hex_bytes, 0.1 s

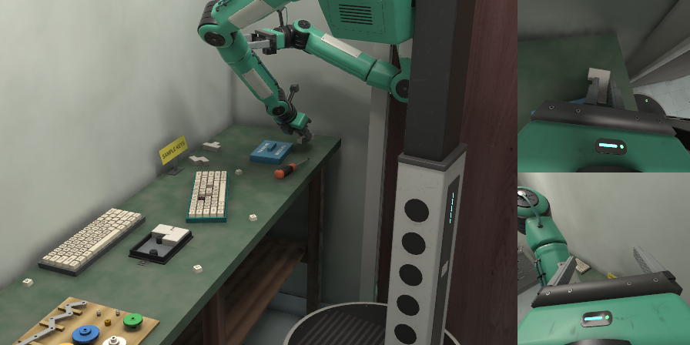R -59 424 1944, -90 2 -44, -44 4 90, 110. L 143 746 2018, 48 72 51, 73 -1 -68, 18. Camera 801, -1 40 92, 100 1 0

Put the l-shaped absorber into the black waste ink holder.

80080080080080080000080F8017F4800800800D5E
